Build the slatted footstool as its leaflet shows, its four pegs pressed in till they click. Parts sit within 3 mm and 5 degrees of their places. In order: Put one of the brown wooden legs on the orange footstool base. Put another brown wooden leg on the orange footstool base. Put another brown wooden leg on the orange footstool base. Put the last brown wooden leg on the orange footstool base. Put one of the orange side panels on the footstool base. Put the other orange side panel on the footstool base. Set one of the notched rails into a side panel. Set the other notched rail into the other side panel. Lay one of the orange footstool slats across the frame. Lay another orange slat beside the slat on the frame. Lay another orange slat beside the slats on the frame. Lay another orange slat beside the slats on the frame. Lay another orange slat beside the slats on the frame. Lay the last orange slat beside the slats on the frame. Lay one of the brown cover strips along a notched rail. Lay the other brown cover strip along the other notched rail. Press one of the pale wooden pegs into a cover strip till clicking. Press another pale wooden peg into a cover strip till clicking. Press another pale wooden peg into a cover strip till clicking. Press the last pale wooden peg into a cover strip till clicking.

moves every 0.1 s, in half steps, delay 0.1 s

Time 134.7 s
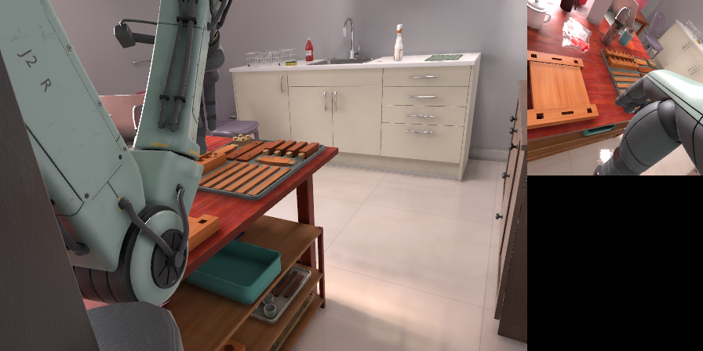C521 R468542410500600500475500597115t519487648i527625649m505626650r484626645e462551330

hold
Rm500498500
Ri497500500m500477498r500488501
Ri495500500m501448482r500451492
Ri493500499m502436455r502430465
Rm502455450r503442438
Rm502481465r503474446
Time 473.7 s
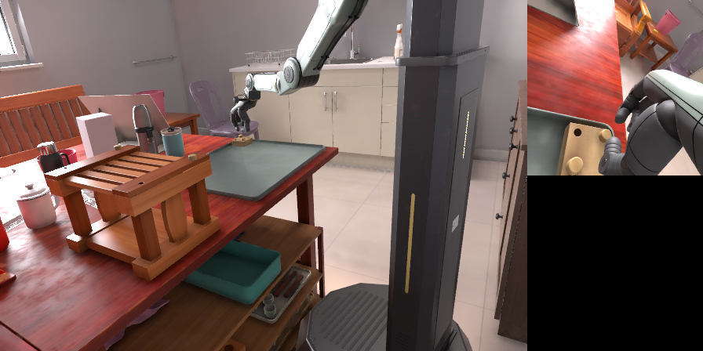C521 R468605659499600501442499581012t522534628i524579630m508552589r487548580e531535562

hold
hold
R498514498
R496526496
R496526496
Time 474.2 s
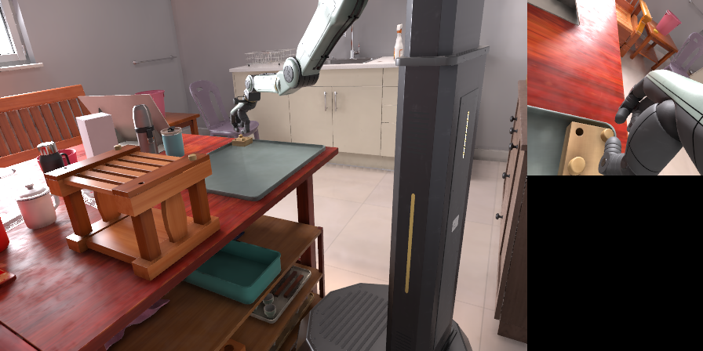C521 R468608659499600501442499581012t522534628i524579630m508552589r487548580e530534563

R498520500
R500514500
R500510500
hold
Rt500499501
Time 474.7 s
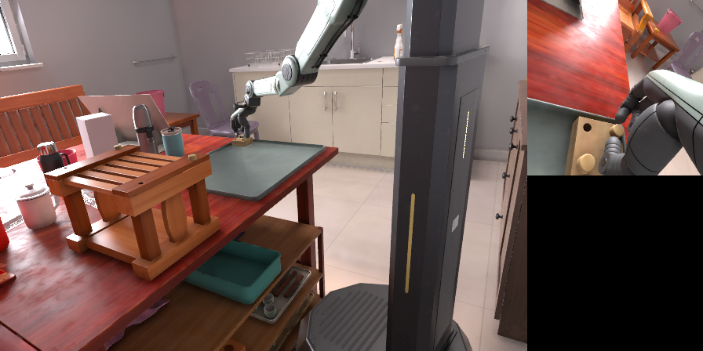C521 R467612659499600501442498581013t522534628i524579630m508552589r487548580e529533564

Rt500501501i500499500
Rt500505501i500495501
Rt500508500i501492500
Rt500503500i500495500
Rt500501500i500495500
Rt500496499i500499499
Rt501500499i501497499m500500498r500500498
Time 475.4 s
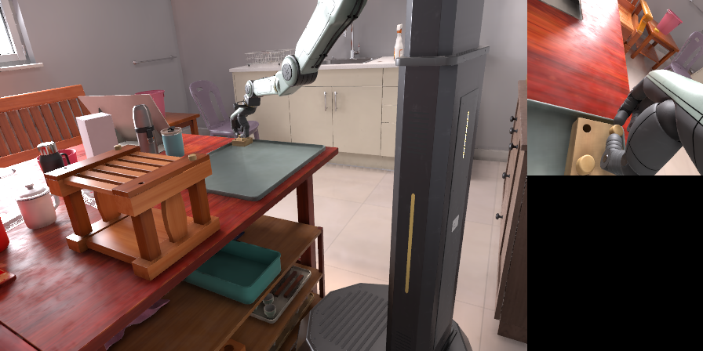C521 R467612659499600502442498581005t522539629i524573631m508552589r487548580e529533564

R502504498500498500500t501503498i501496498m500500496r500500496
Rt501505498i501495498
Rt500504499i500495499m500500496r500500496
Rt500504499m500500496r500500497
Rm500500496r500500497
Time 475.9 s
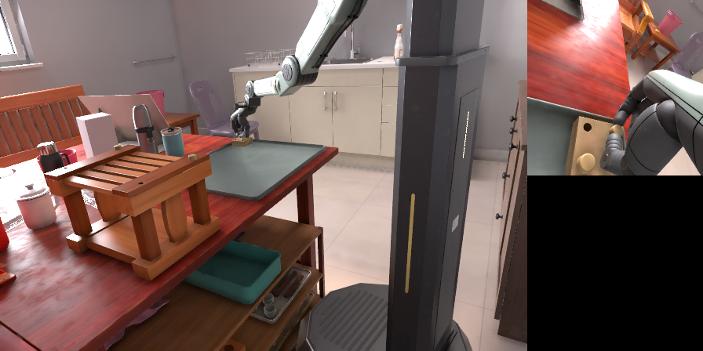C521 R467612659499600502441498581004t523539627i524571629m508553585r487549575e530533564

Ri501495498m500500496r500501497
R500502500m500500496r500501497
R500496500r500501497
R500490500m500501497r500501497
R500482500
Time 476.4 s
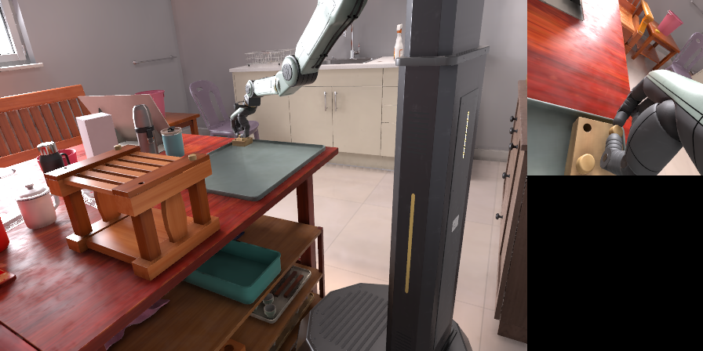C521 R467612659499600501441498581004t523539628i524571630m508553579r487550570e530533564

R500476500
R500476500t500505499i501494498m500501499r500501499
R498474496
R489468474
R478462449500498500500
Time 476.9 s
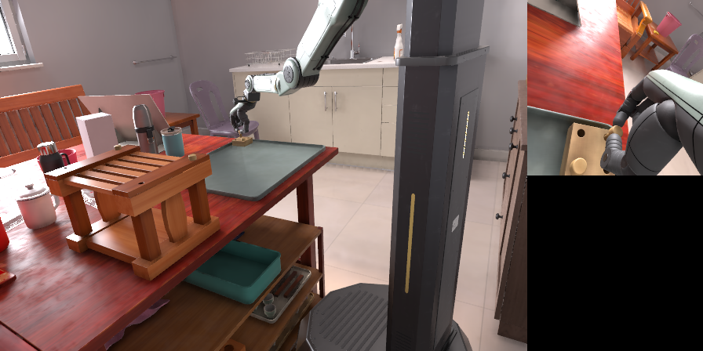C521 R467606659499600502441498581004t522539628i524570631m508554576r486551568e530535562

R467456429500496500500
R461454419500496500500
R459454415498496500500
R459454413498494498500
R459452413498494498500
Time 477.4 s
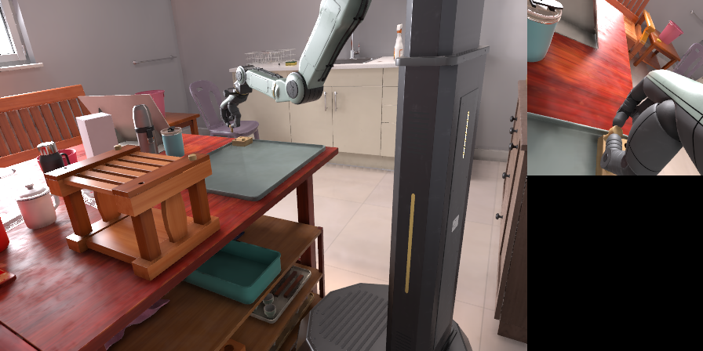C521 R459594639498600502439497579004t522539629i524570631m508554576r486551568e531546547

R459452411498494500500
R459454411
R459458411498496500500
R457458412498494500500
R457458412500494498500
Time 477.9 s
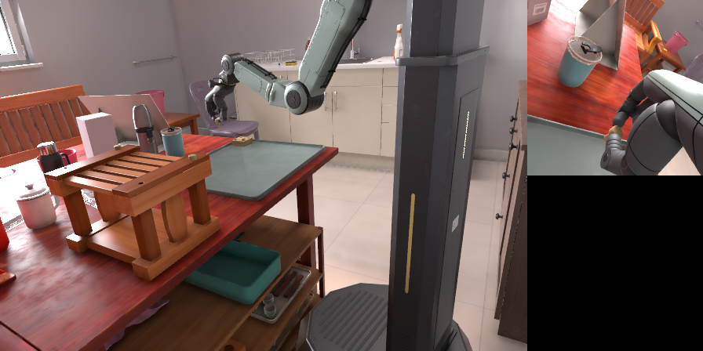C521 R447580612498600502435497576004t522539629i524570631m508554576r486551568e528551534

R457458412500494500500
R457460410498494500500
R459462409498494498500
R457464410498494500500
R457464410498496500500
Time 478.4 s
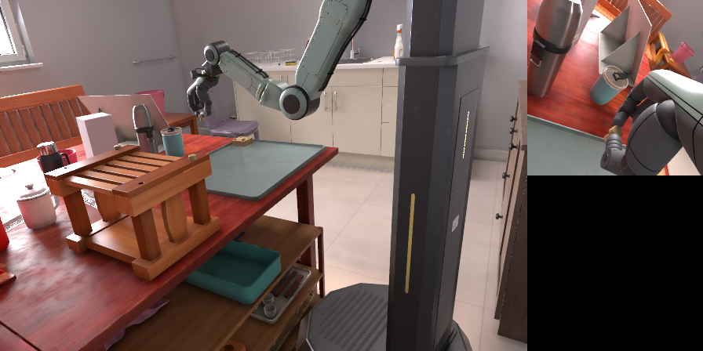C521 R436570590499600502431497573004t522539629i524570631m508554576r486551568e524552527

R457466408498496500500
R457468408498494500500
R457470408500494500500
R457472408500494500500
R457474408498494498500
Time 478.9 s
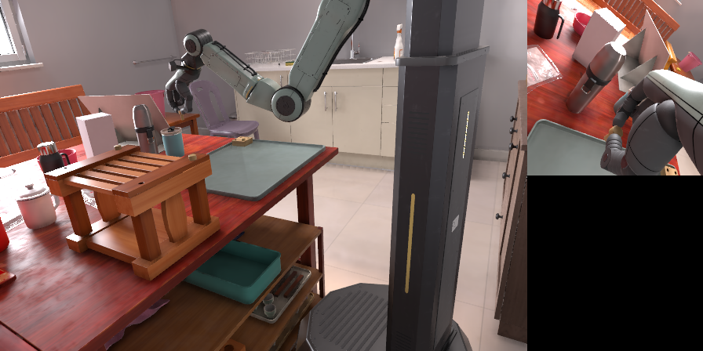C521 R424560564498600502428497570004t522539629i524570631m508554576r486551568e517551518

R457476408498494500500
R457478408500494500500
R459482407500494500500
R457484406498494500500
R457486406498496500500t501506498i501493497
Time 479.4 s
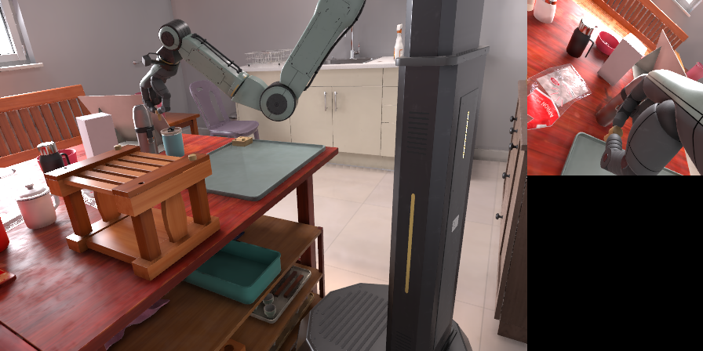C521 R413554538498600502424498565004t522539629i524570631m508554576r486551568e508547508

R457486406500496500500
R456488404500494500500
R456490404498494502500
R457492406498494502500
R457494406500494500500
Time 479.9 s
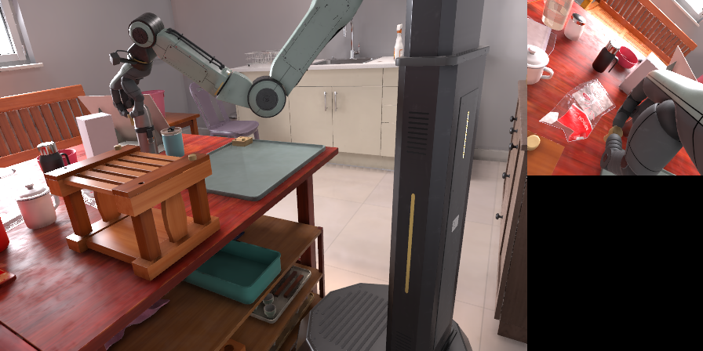C521 R400551511498600501422498562004t522539629i524570631m508554576r486551568e500541497

R455494406500494500500
R456496404500494502500
R456498404500494502500
R457500406
R457500406498496500500
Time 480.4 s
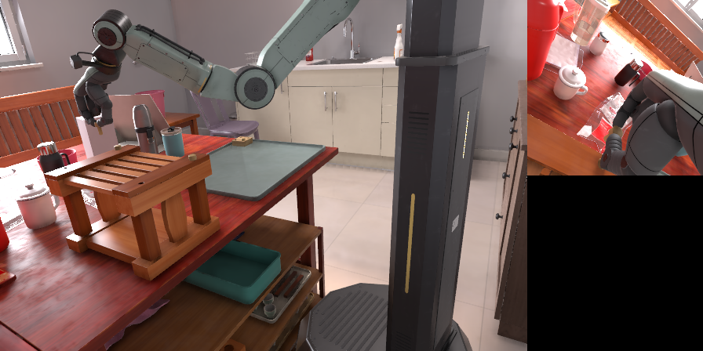C521 R388550484499600502418498558004t522539629i524570631m508554576r486551568e491532484

R457502406498494502500
R461512415500494502500
R469526431500496502500
R483542463498498502500
R494550490
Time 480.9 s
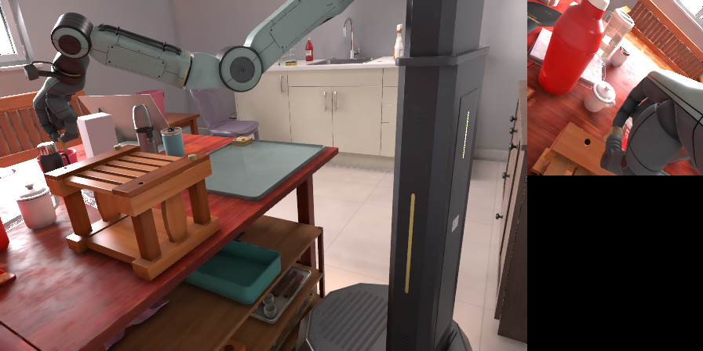C521 R377553459499600502416498554004t522539629i524570631m508554576r486551568e484519472

R500534504
hold
R500500502
hold
hold
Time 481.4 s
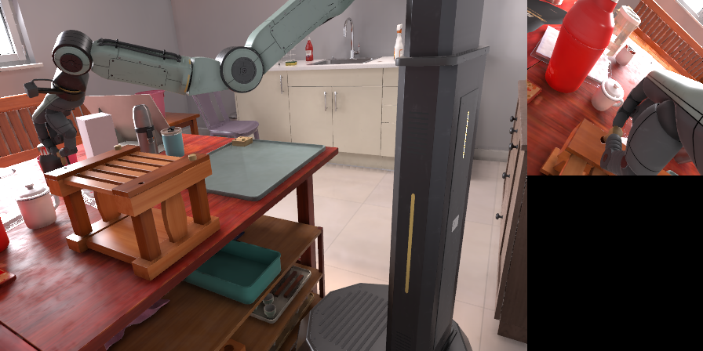C521 R376560458498600501416498554004t522539629i524570631m508554576r486551568e485520472

R500504502
R500506502
R500506502
R500506502
R500508502
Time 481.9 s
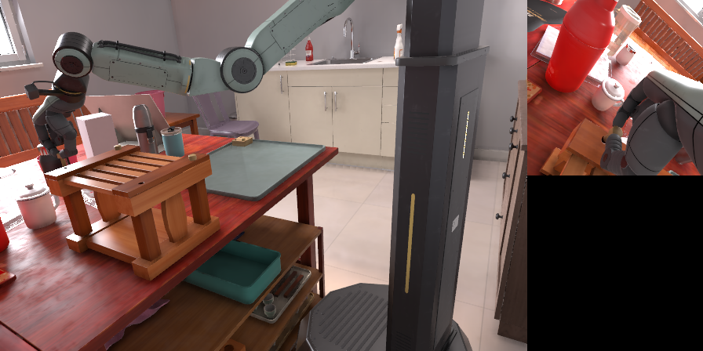C521 R376561458498600501416498554004t522539629i524570631m508554576r486551568e485520472

R498506502
R498504500
hold
R502500498
R504500500
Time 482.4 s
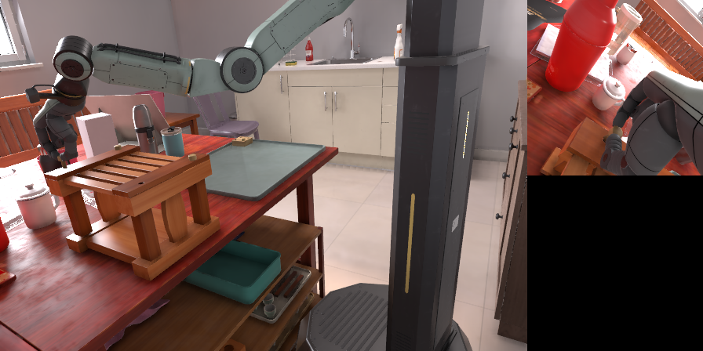C521 R376562458498600501416498554004t522539629i524570631m508554576r486551568e485520472

R502504500
R500506500
R500508500
R500512500
R500512500
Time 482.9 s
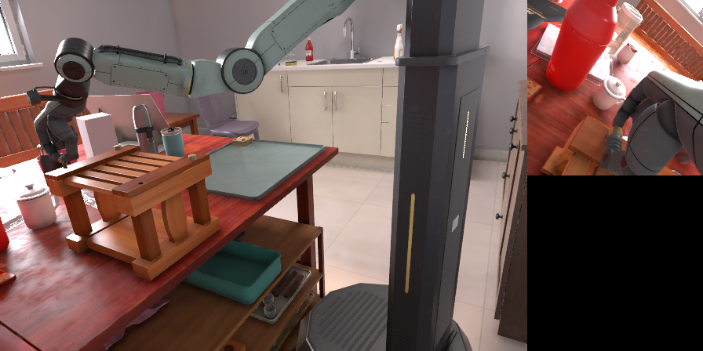C521 R376564458498600501416498554004t522539629i524570631m508554576r486551568e486521472

R500512502
R500512502
R500510500
hold
hold
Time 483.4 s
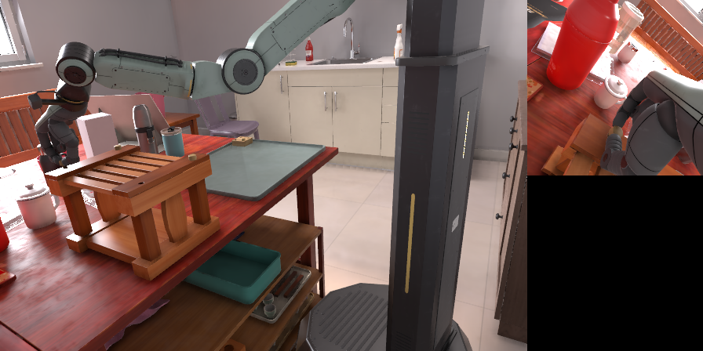C521 R376566458498600501416498554004t522539628i524570631m508554576r486551568e486521472

Rt500504499i501495497
Rt500501500i500498499
Rt500499500i500501500
hold
Rt500499500i500501500
Rt500499500i500501500
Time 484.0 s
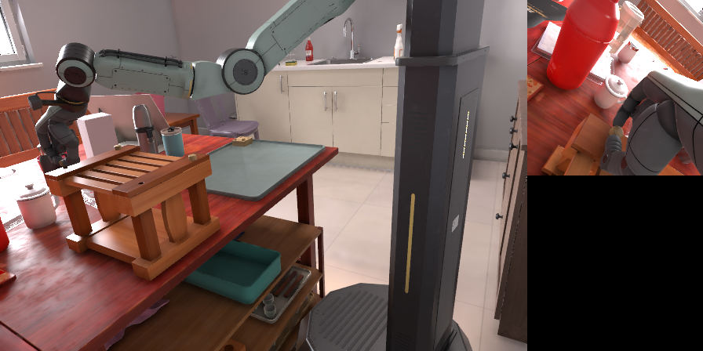C521 R376566458498600501416498554006t522537629i524571631m508554576r486551568e486521472

Rt500496500i499503500
Rt500494501i499508500m500499504r500499503
Rt500496500i499506500m500498508r500498507
Rt500500499m500498509r500497508
Rt500503500m500499508r500499507
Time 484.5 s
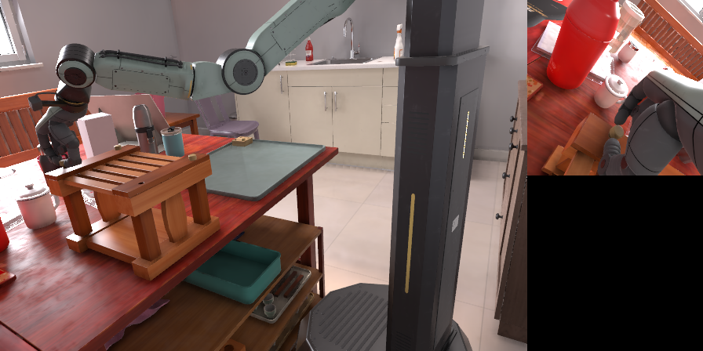C521 R376566458498600501416498554015t522532629i523578631m508553580r487550571e486521472

R502492500m500500505r500500505
R502486500m500500503r500500503
R500482502r500500502
R496480504500498498500m500500501
R486486511
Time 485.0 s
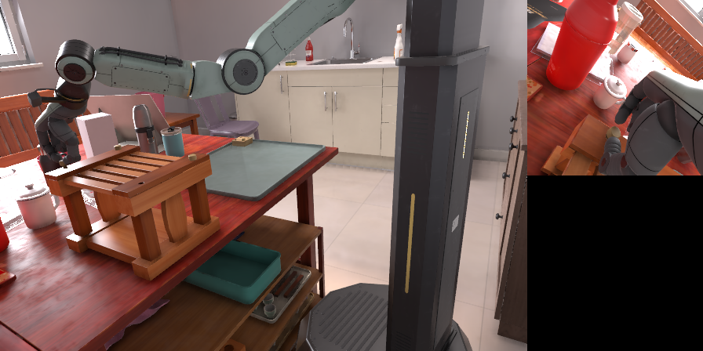C521 R376564458498600501416498554012t522535629i523579631m508552589r487549579e486521472

R476496513500500500500
R482506511
R492510504
R498514502
R500518502
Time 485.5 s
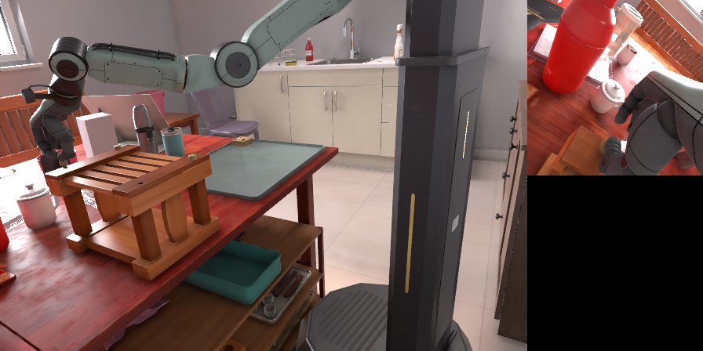C521 R372563460498600501415498553011t522535629i523579631m508552589r487549579e483517473

R500524500
R500526500
R500530502t501498502
R500534502
R500530502
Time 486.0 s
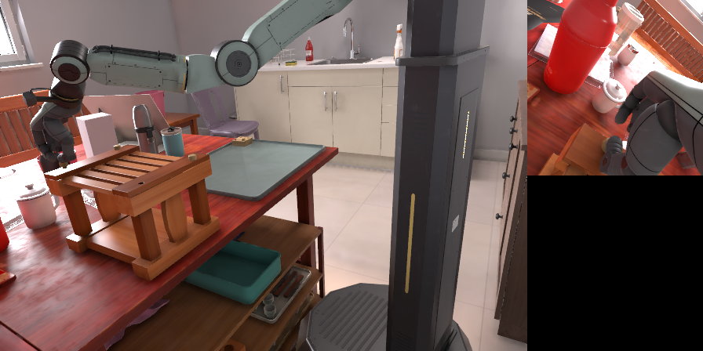C521 R372565460498600501415498553011t521536627i523579631m508552589r487549579e483517473

R502526500
R502528500t502497504
hold
Rt502496505
hold
R500526502t502495506
R500522502
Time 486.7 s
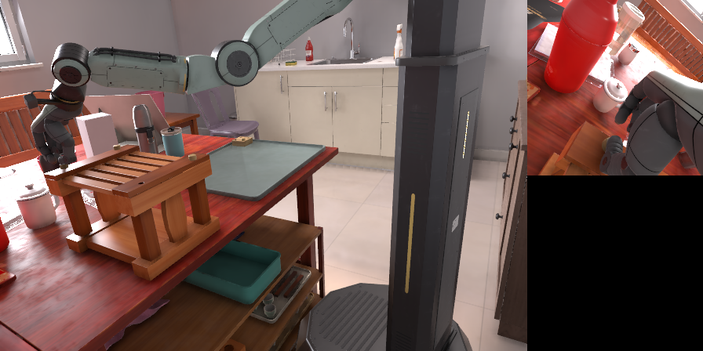C521 R372566460498600500415498553010t521536627i523579631m508552589r487549579e482517473

R502518500t502495506
R502510500t502495505
R502502500
R510498496t502497503
R518498489
